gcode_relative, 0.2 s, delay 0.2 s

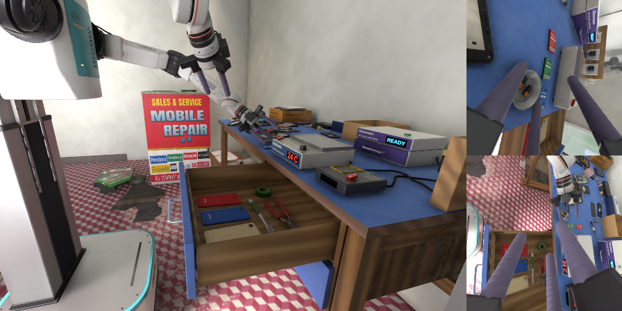R 523 -141 377, 38 60 -71, 44 55 70, 60. L 781 7 180, 57 -63 -52, 35 -38 85, 78. Camera 386 -814 374, 25 92 -30, 97 -26 2

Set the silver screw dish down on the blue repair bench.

T2 G91 G1 X0.4 Y0.0 Z-0.4 A0.0 B0.0 C0.0 S89.0
